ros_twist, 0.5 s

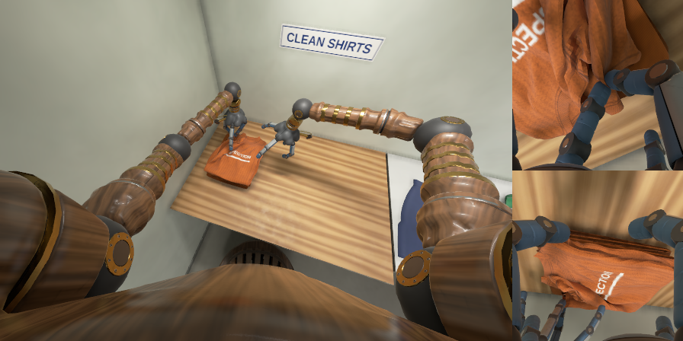R 689 -62 988, 5 25 -97, -67 72 15, 174, tips 0 -55 177, 60 0 179, 0 139 161, -137 0 162. L 809 187 924, -10 2 -99, 14 99 0, 0, tips 0 25 176, 116 0 177, 0 9 174, -116 0 177. Base. Head 5 60. Camera 106 5 1734, 49 4 -87, 9 -100 0

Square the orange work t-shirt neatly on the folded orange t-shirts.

right_twist: {linear: {x: 0.000, y: 0.000, z: 0.000}, angular: {x: 0.00, y: 0.00, z: 0.00}}
right_gripper: {position: 0.174}
right_thumb: {thumb_x: 0.000, thumb_y: 0.000, thumb_z: 0.000}
right_index: {index_x: 0.000, index_y: 0.000, index_z: 0.000}
right_middle: {middle_x: 0.000, middle_y: 0.000, middle_z: 0.000}
right_ring: {ring_x: 0.000, ring_y: 0.000, ring_z: 0.000}
left_twist: {linear: {x: 0.006, y: 0.012, z: -0.010}, angular: {x: 0.00, y: 0.00, z: 0.00}}
left_gripper: {position: 0.000}
left_thumb: {thumb_x: 0.000, thumb_y: 0.000, thumb_z: 0.000}
left_index: {index_x: 0.000, index_y: 0.000, index_z: 0.000}
left_middle: {middle_x: 0.000, middle_y: 0.000, middle_z: 0.000}
left_ring: {ring_x: 0.000, ring_y: 0.000, ring_z: 0.000}
cmd_vel: {linear: {x: 0.000, y: 0.000}, angular: {z: 0.000}}
head: {pan: 0.00, tilt: 0.00}
